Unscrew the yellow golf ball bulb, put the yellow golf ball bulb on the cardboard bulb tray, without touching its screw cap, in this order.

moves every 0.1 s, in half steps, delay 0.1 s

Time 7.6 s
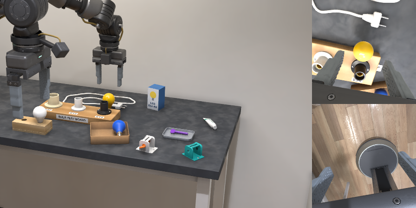C522 R439607510500600500474500403110e385528470 L464659690500600500597500474066e413566651

L499576493
L500562497
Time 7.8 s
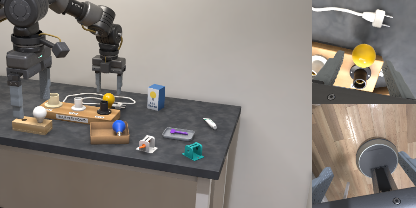C522 R439608510500600500474500403110e385528470 L464666690500600500597500474066e413569652

L500546500
L500526500
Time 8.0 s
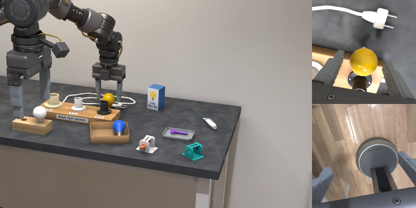C522 R439608510500600500474500403110e385528470 L464671689499600500597501474066e414573653

hold
hold
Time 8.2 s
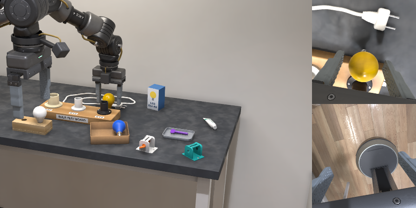C522 R439608510500600500474500403110e385528470 L464675689500600500597500474066e415576653

hold
hold
hold
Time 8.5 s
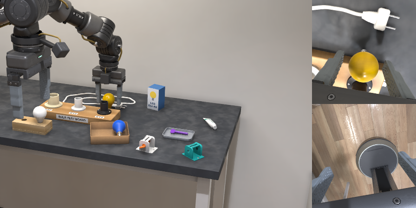C522 R439607510500600500474500403110e385528470 L464675689500600500597500474066e415576653

L500500500500500500475
hold
hold
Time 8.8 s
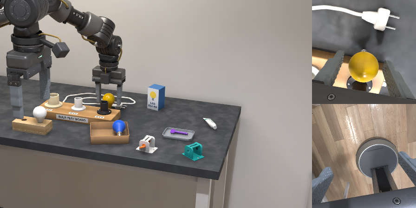C522 R439608510500600500474500403110e385528470 L464675689500600500597500474065e415576653

hold
L499500499500500500495
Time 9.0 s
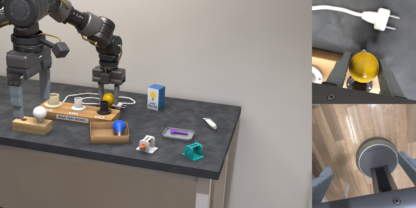C522 R439608510500600500474500403110e385528470 L464675689500600500597500474044e415576653

hold
L499488499
L500470500
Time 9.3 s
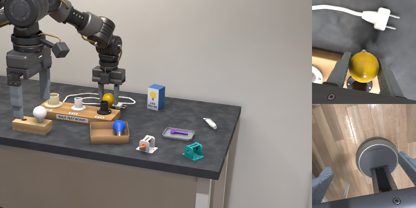C522 R439608510500600500474500403110e385528470 L464675689500600500597500474044e415576653

L500444497
L499424490499502501500
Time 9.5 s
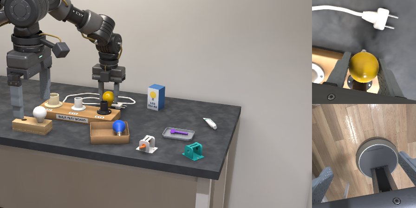C522 R439608510500600500474500403110e385528470 L464672690500600500597500474044e414574653

L498414472496504501500
L496418453490508504500
